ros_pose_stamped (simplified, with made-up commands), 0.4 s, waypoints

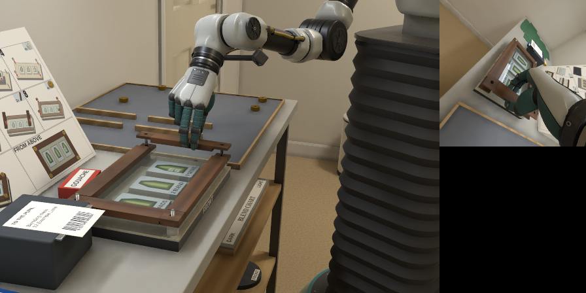R 665 -145 75, 10 -9 -99, 86 51 4, 25, tips 15 26 124, 24 66 125, 6 66 125, -10 43 56, -22 42 51. Base. Camera 1322 595 434, -66 -67 -35, -72 69 3
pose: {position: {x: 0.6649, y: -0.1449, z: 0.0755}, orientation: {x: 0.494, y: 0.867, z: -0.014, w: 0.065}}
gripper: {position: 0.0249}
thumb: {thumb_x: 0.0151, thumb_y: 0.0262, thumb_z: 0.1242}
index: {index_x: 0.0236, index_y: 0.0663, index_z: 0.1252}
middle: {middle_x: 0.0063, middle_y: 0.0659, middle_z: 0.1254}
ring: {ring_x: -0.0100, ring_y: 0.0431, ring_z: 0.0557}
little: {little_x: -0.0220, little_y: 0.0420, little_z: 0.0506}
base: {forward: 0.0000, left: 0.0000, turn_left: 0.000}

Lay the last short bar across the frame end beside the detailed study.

pose: {position: {x: 0.6649, y: -0.1449, z: 0.0635}, orientation: {x: 0.494, y: 0.867, z: -0.015, w: 0.065}}
gripper: {position: 0.0100}
thumb: {thumb_x: 0.0160, thumb_y: 0.0432, thumb_z: 0.1196}
index: {index_x: 0.0228, index_y: 0.0589, index_z: 0.1235}
middle: {middle_x: 0.0055, middle_y: 0.0566, middle_z: 0.1222}
ring: {ring_x: -0.0103, ring_y: 0.0425, ring_z: 0.0560}
little: {little_x: -0.0214, little_y: 0.0416, little_z: 0.0509}
base: {forward: -0.0005, left: -0.0002, turn_left: 0.000}
